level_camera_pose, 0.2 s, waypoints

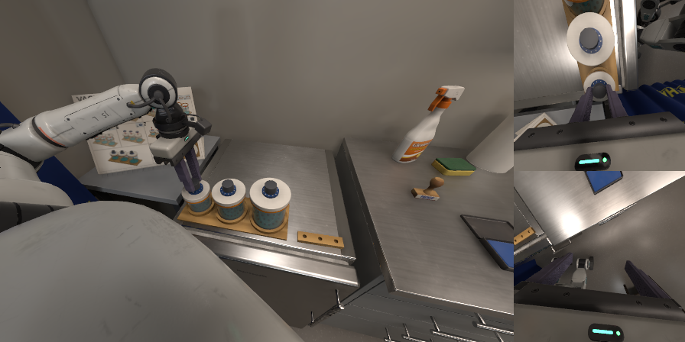R 442 234 -25, 0 100 0, 69 0 -72, 128. L -187 361 352, 0 100 0, -22 0 -98, 32. Base. Head 40 42. Camera 479, 0 67 74, 100 0 0
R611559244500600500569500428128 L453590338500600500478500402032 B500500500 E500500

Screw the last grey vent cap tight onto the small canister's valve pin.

R611558244 L453591338500600500412500453024 E495500
